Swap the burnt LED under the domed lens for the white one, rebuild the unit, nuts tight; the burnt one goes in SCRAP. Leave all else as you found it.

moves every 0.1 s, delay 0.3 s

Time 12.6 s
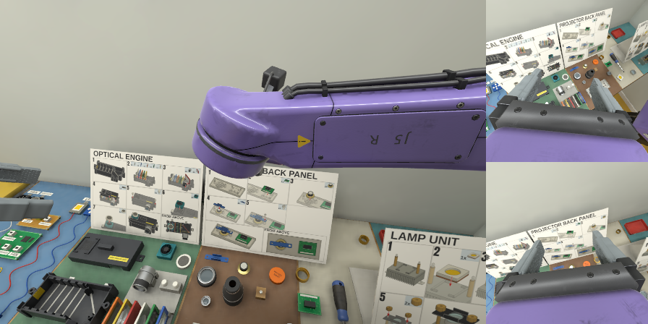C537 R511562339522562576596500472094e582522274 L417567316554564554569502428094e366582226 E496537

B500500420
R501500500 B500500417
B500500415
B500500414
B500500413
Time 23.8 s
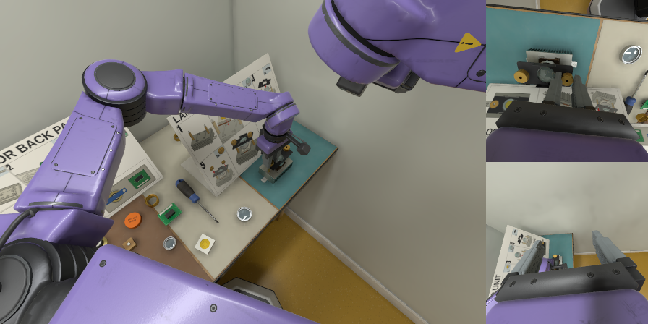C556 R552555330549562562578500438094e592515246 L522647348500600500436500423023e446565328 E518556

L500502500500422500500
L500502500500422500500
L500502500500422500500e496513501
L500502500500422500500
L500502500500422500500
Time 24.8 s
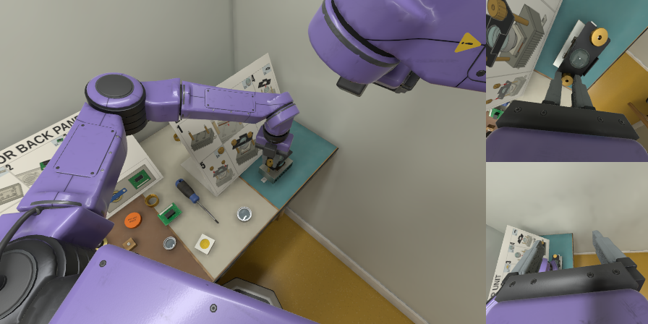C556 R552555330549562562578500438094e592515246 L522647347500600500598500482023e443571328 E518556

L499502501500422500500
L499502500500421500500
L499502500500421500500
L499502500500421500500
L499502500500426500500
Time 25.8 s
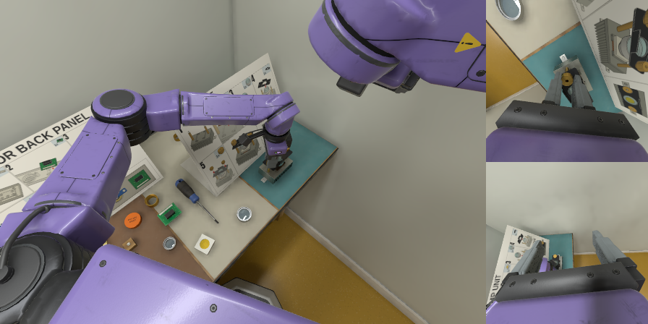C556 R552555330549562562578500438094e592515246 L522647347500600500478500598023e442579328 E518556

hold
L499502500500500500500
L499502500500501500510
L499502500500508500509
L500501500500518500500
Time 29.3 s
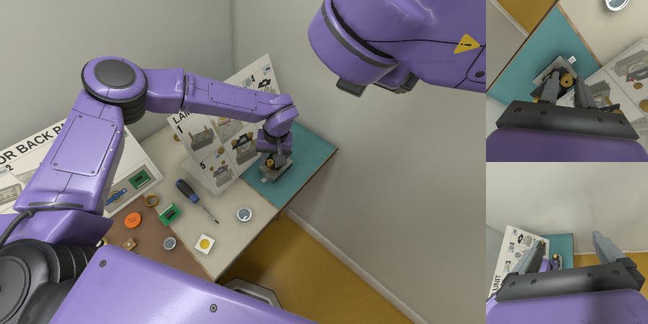C556 R552555330549562562578500438094e592515246 L522648347500600500405500530032e446562327 E518556

hold
hold
L500500500499492500481
L500500500499481500500
L500500500499462501500
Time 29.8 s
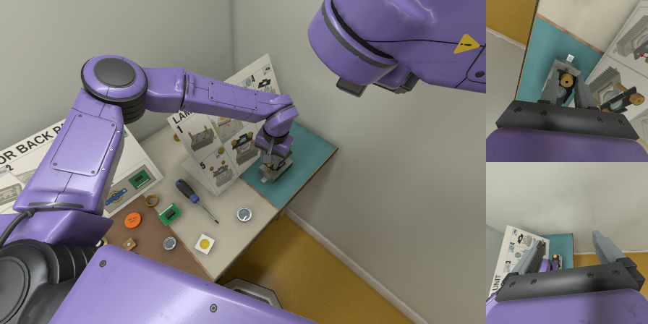C556 R552555330549562562578500438094e592515246 L522648347500600500412500548032e447562327 E518556

L500500500500445501500
L500500500500432501500
L500500500500426500500
L500500500500424500500
L500500500500423501500
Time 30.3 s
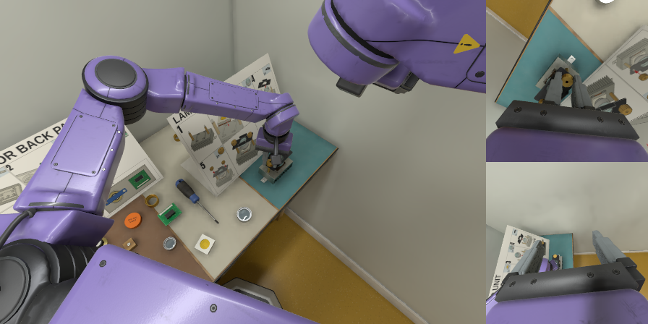C556 R552555330549562562578500438094e592515246 L522648347500600499400500508022e447563327 E518556

L499500500500423501500
L499500500500423501500e497509501
L499500500500422501500
L499500500500422501500
L499500500500422501500
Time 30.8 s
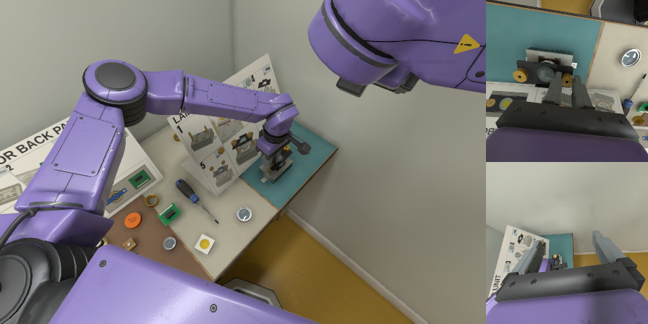C556 R552555330549562562578500438094e592515246 L522648347500600499441500419022e446565328 E518556

L499500500500423500500
L499500500500423501500
L499500500500423501500
L499500499500422501500
L499500499500422501500
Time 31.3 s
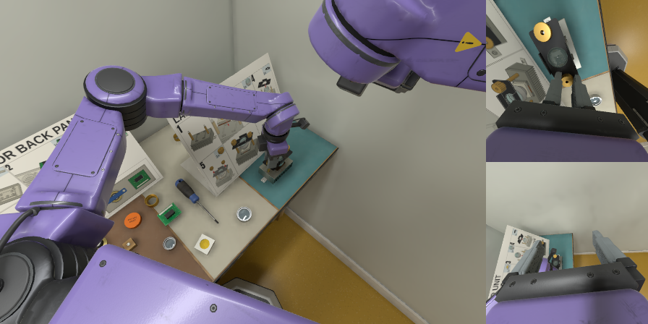C556 R552555330549562562578500438094e592515246 L522648347500600500540500408022e444568328 E518556

L499500499500423501500
L500500499500423501500
L500500499500423501500
L500500499500422501500
L500500499500423501500
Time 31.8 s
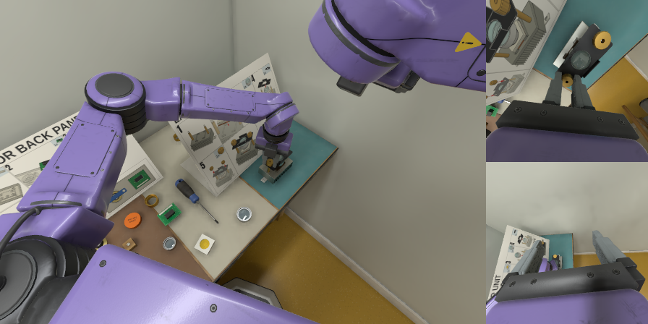C556 R552555330549562562578500438094e592515246 L522647347500600500599500488022e443571328 E518556

L500500499500422501500e499513500
L500500499500423501500
L500500499500422500500
L500500499500423500500
L500500500500426500500
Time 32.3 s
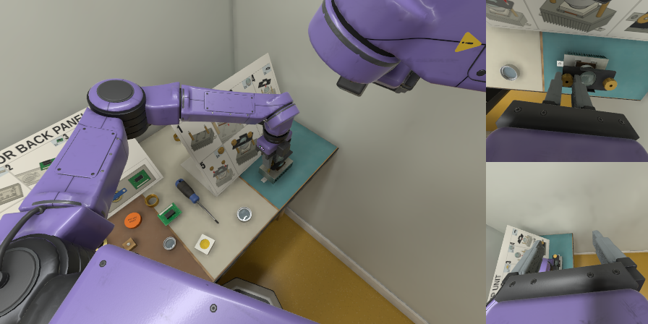C556 R552555330549562562578500438094e592515246 L522647347500600500560500580022e442574328 E518556

L500500500500446500500
L500500500500468500500
hold
hold
hold
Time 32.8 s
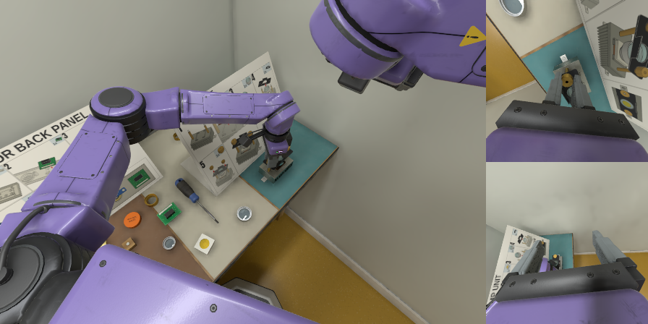C556 R552554330549562562578500438094e592515246 L522646347500600500472500596022e442578328 E518556

hold
L500500500500508500510
L500500500500518500500
L500500500500536500500
L500500499500552500500
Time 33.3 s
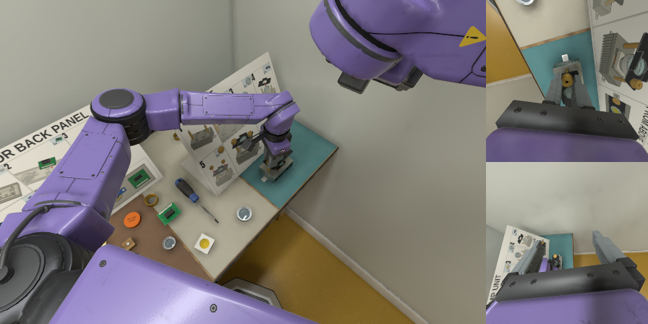C556 R552554330549562562578500438094e592515246 L522646347500600500465500594022e442578328 E518556

L500500499500563500500
L500499500500569500500
L500499500499571500500
L500499500499571500500
L500500500499571500500
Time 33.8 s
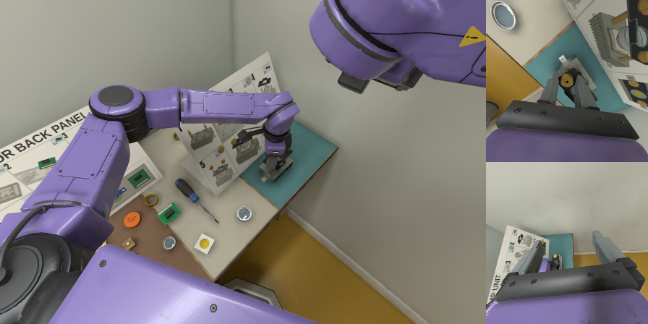C556 R552554330549562562578500438094e592515246 L522647347500600500521500598032e442575328 E518556

L500500500500572499500
L500500500500572499500
L500500500500572499500
L500500500500572500500
L500500500500572500500
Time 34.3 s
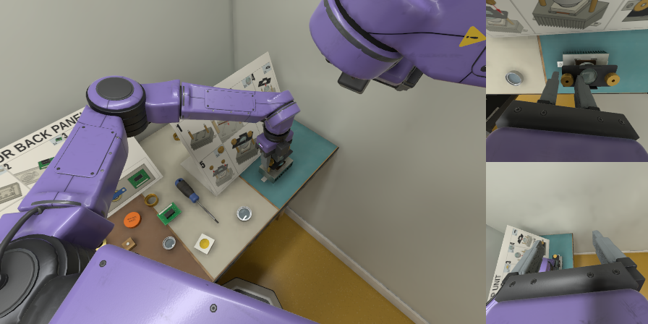C556 R552554330549562562578500438094e592515246 L522647347500600499592501538032e443571328 E518556

L500499500500572500500
L500499500500572500500
L500500500500572500500
L500500500500571500500
L500500500499571500500
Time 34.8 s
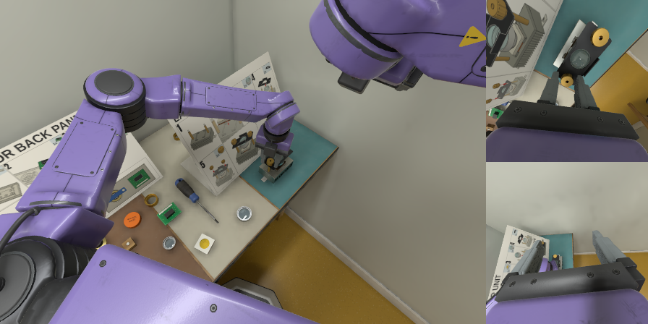C556 R552554330549562562578500438094e592515246 L522646347500600500584500445032e444567328 E518556

L500500500499572500500
L500499500499572500500
L500500500500572499500
L500500500500572499500
L500500500500572499500
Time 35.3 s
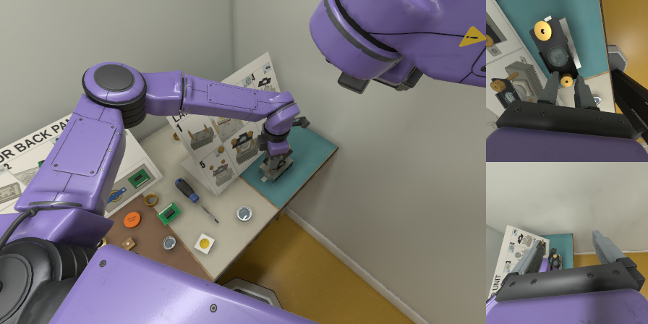C556 R552554330549562562578500438094e592515246 L522646347499600500503500400032e446564328 E518556

L500500500500572500500
L500500500500572500500
L500500500500572500500
L500500500499571500500
L500500500499571500500
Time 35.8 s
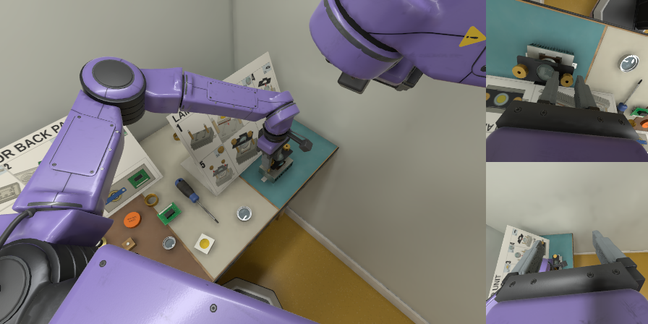C556 R552554330549562562578500438094e592515246 L522647347500600500419500441032e446562327 E518556

L500499500500568500500
L500499500500550500500
L500499499500530500500
hold
hold
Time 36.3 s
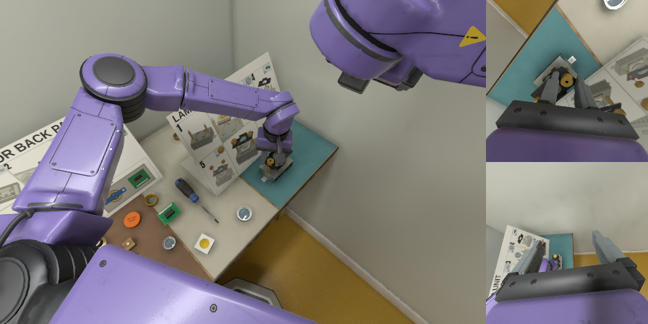C556 R552554330549562562578500438094e592515246 L522646347500600500405500531032e447560327 E518556

hold
hold
L500501500500492500481
L500501501501482500500
L500501501501462500500
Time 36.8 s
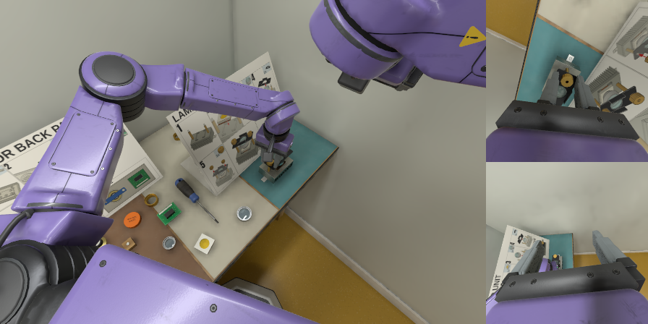C556 R552554330549562562578500438094e592515246 L522646347500600499412500548032e447560327 E518556

L500501501501445500500
L500501501500432500500
L500501501500426500500
L500501501500424500500e497507501
L500501501500423500500
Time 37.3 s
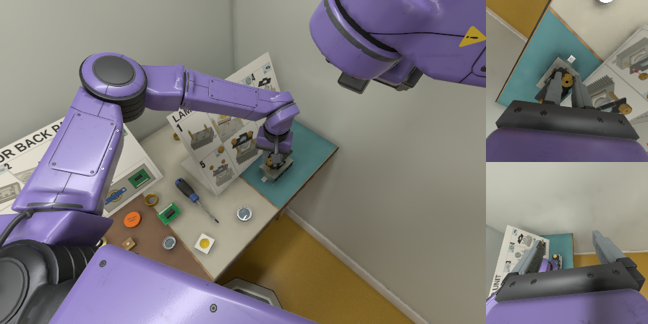C556 R552554330549562562578500438094e592515246 L522646347500600500400500509023e447561327 E518556

L499501501500422500500
L499501500500422500500
L499501500500422500500
L499501500500423500500
L499501500500423500500
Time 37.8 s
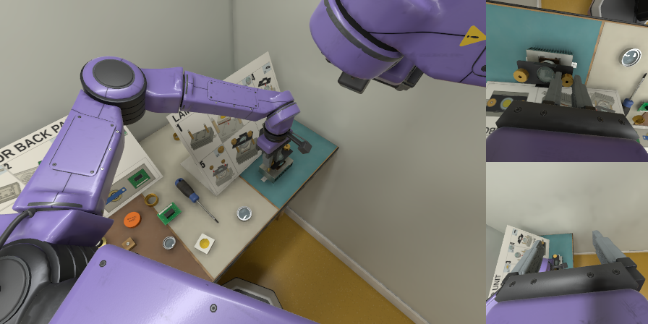C556 R552554330549562562578500438094e592515246 L522646347500600500441500419023e446563328 E518556

L499501500500423500500
L499501500501422500500e496510501
L499501500501422500500
L499501500500422500500
L499501500500423500500
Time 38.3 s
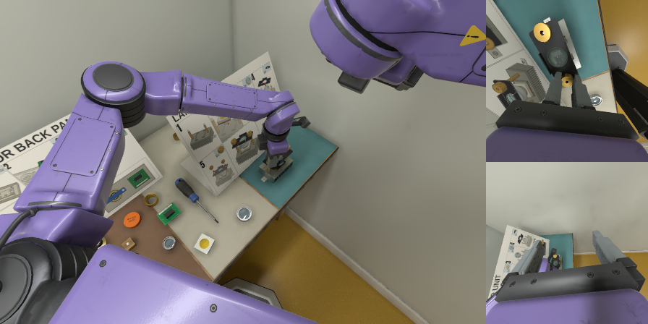C556 R552554330549562562578500438094e592514246 L522646347500600500539500408023e445566328 E518556

L499502500500423500500
L499502500500423500500
L500502500500422500500
L500502499500422500500
L500502499500422500500
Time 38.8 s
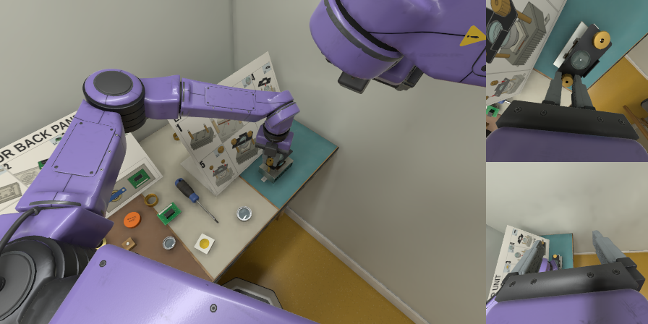C556 R552554330549562562578500438094e592514246 L522646348500600500599500488023e443569328 E518556

L500502500500423500500
L500502500500423500500
L500502500500423500500
L500502500500422500500
L500502500500426500500
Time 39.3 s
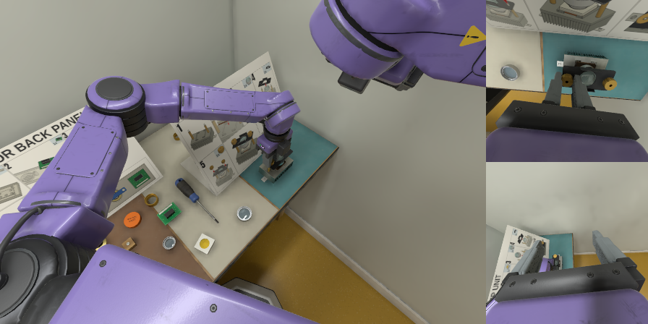C556 R552554330549562562578500438094e592515246 L522646347499600500560500580023e443573328 E518556

L500502500500445500500
hold
hold
hold
hold
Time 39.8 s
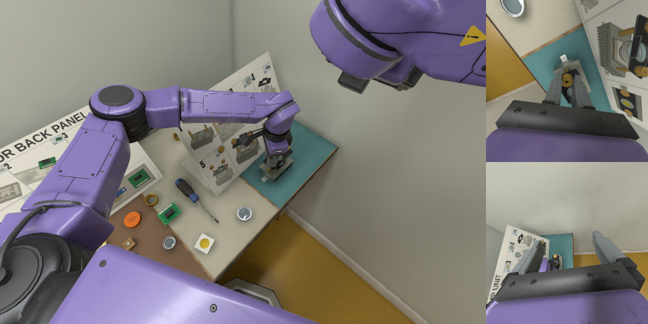C556 R552554330549562562578500438094e592515246 L522646347499600500472500596023e442577328 E518556

hold
L500502500501508500510
L500501500501518500509
L500501500500536500500
L500499500500552500500
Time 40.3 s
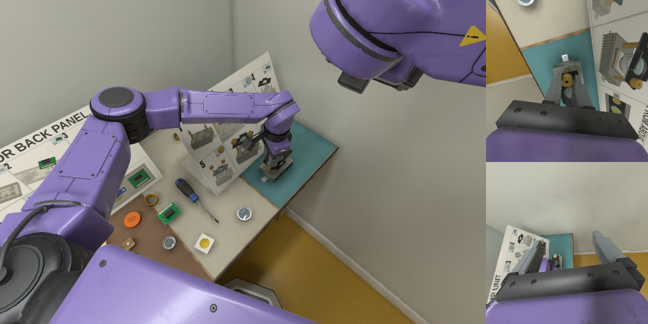C556 R552554330549562562578500438094e592515246 L522646348499600500465500594023e442577328 E518556

L500499500500563500500
L500499500500568500500
L500500500500570500500
L500500500500571500500
L500500500500572500500e501493500
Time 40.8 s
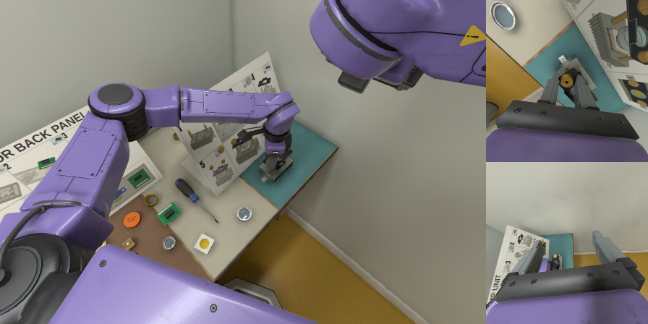C556 R552554330549562562578500438094e592514246 L522646347500600500521500598032e442574328 E518556

L500500500500572500500
L500500500500572500500
L500500500500571500500
L500500500500571501500
L500500500500571501500
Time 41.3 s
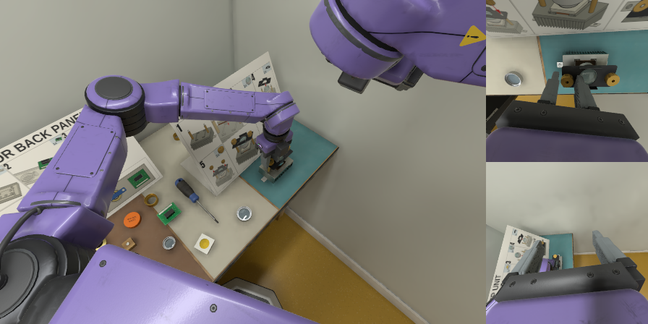C556 R552554330549562562578500438094e592514246 L522647347500600500592500538032e443571328 E518556

L500499500500571501500
L500499500499572500500
L500500500499572500500
L500500500499571500500
L500500500500571500500
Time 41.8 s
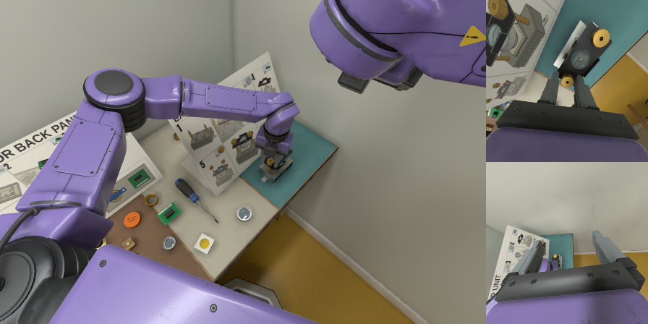C556 R552554330549562562578500438094e592515246 L522646347499600501584501446032e444567328 E518556

L500500500500571500500
L500499500500572500500
L500500500500572500500
L500500499500572500500
L500500500500571500500
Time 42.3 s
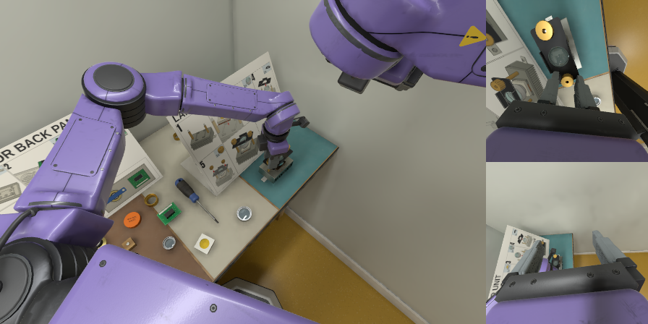C556 R552554330549562562578500438094e592514246 L522646347500600500504500400032e445564328 E518556

L500500500500571500500
L500500500499571501500
L500500500499572501500
L500500500500568501500
L500500500500550500500
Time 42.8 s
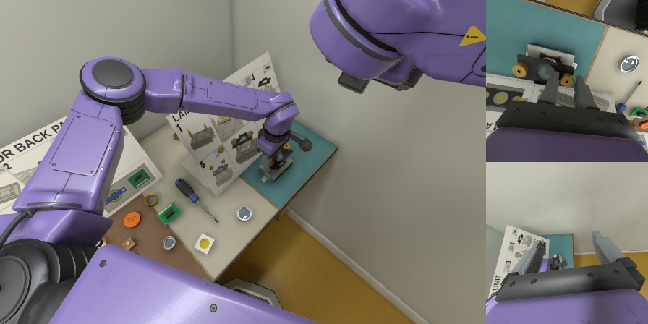C556 R552554330549562562578500438094e592515246 L522647347500600501420500440032e446562327 E518556

L500499500500529500500
hold
hold
hold
hold
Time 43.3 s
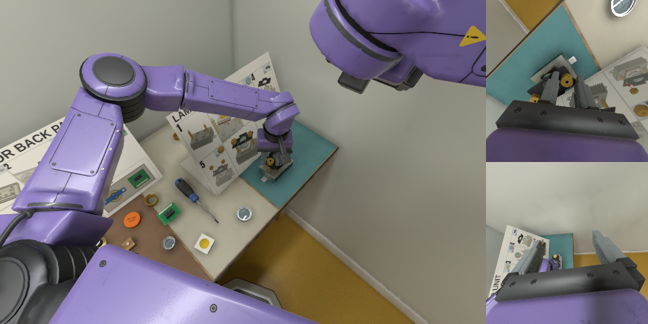C556 R552554330549562562578500438094e592515246 L522646347500600500400500507032e447561327 E518556

L500500500500492500481
L500500499500482499500
L500500499500463499500
L500500499500445499500
L500500499500432499500
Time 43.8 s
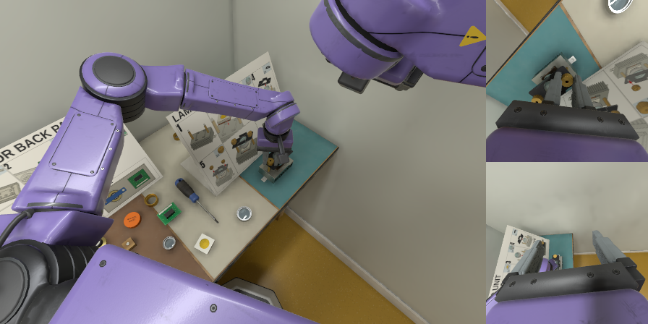C556 R552554330549562562578500438094e592515246 L522646347500600500400500502023e447561327 E518556

L500500499500426499500
L500500499500424499500
L500500499500423499500e496510502
L500500499500423499500
L500500499500423499500
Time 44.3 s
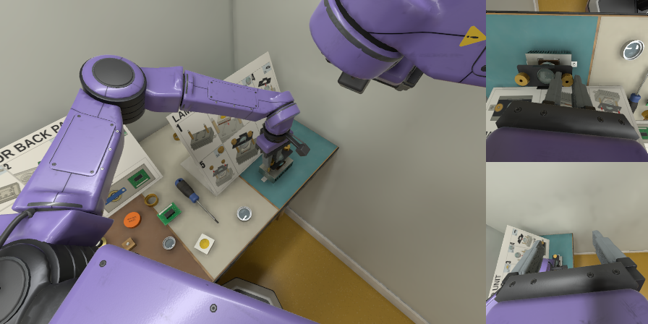C556 R552554330549562562578500438094e592514246 L522646347500600500432500427023e446562327 E518556

L500500500500423500500
L500500500500423500500
L500500500500422500500
L500500500500422500500
L500500500500422500500
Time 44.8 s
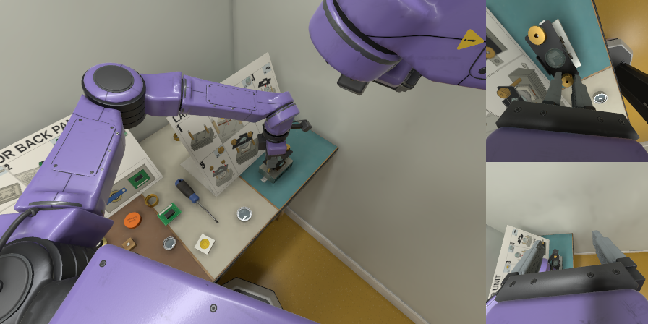C556 R552554330549562562578500438094e592515246 L522647347500600500529500404023e445566328 E518556

L500500500500423500500
L500500500500423500500
L500500500500423500500
L500500500500422500500
L500500500500422500500
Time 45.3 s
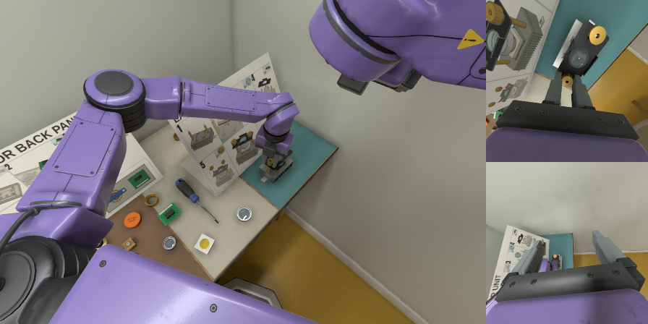C556 R552554330549562562578500438094e592515246 L522647347500600500597500477023e444569328 E518556

L500500500500422500500
L500500500500423500500
L500500500500423500500
L500500500500423500500
L500500500500422500500
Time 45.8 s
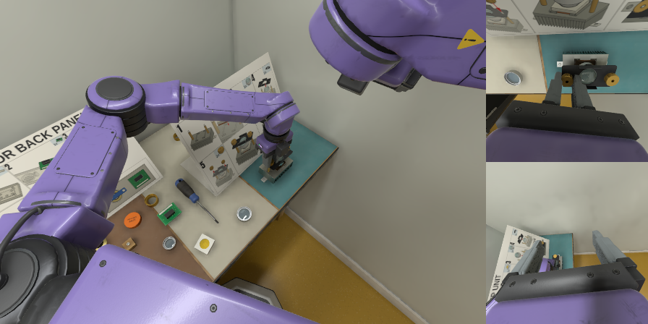C556 R552554330549562562578500438094e592515246 L522647347500600500569500572023e443573328 E518556

L500500500500426500500
L500500500500446500500
L500500500500468500500
hold
hold
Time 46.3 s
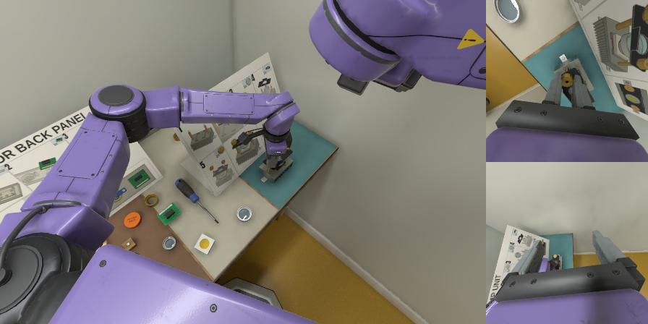C556 R552554330549562562578500438094e592515246 L522647347500600500478500597023e442577328 E518556

hold
hold
L500500500500508500510
L500500499500518500500
L500500499500537500500
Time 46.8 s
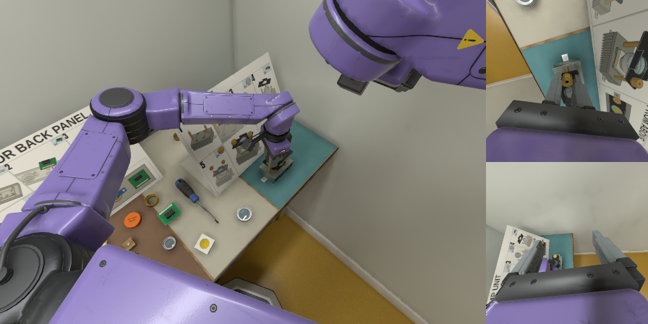C556 R552554330549562562578500438094e592515246 L522647347500600500466500594023e442577328 E518556

L500500499500555500500
L500499500500567500500
L500499500500573500500
L500500500500576500500
L500500500500577500500
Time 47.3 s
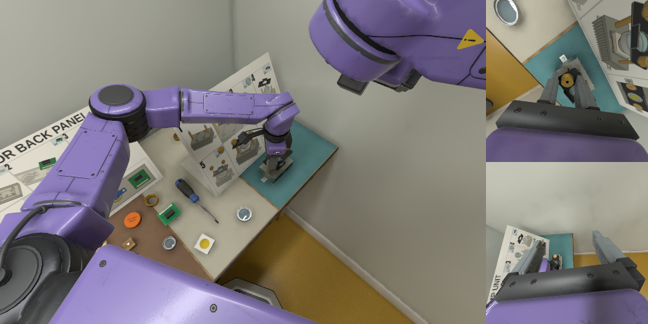C556 R552554330549562562578500438094e592515246 L522647347500600500515500599033e442575328 E518556

L500500500500577500500
L500500500500576500500e502494500
L500499500500576500500
L500500500500576500500
L500500500500577500500
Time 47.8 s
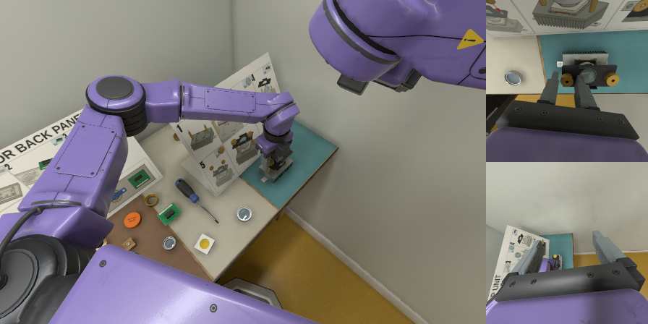C556 R552554330549562562578500438094e592515246 L522647347500600500592500538033e443571328 E518556

L500500500500577500500
L499499500500577500500
L500499500500577499500
L499500500500577500500
L500500500500576500500
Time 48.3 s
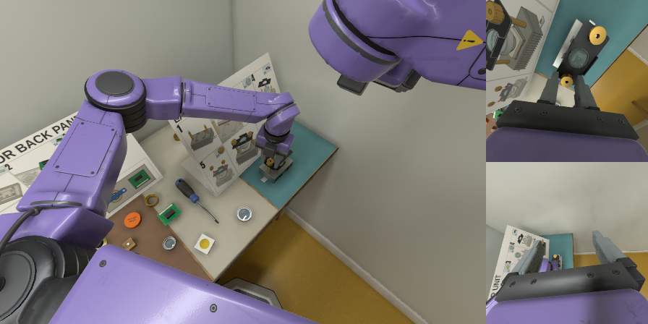C556 R552555330549562562578500438094e592515246 L522647347500600500580500440033e444568328 E518556

L500500500500576500500
L500500500500576500500
L500499500500577500500
L500500500500577500500
L500500499500577500500
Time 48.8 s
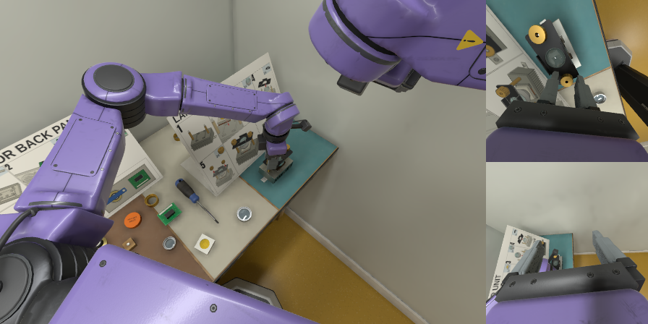C556 R552555330549562562578500438094e592515246 L522647347500600500490500401033e445565328 E518556

L500500500500577500500
L500500500500577500500
L500500500500573500500
L500500500500553500500
L500500500500531500500
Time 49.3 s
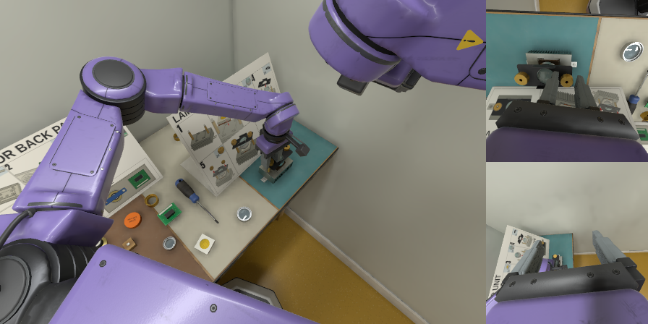C556 R552555330549562562578500438094e592515246 L522647347500600500409500458033e446562327 E518556

hold
hold
hold
hold
L500499500500492501480
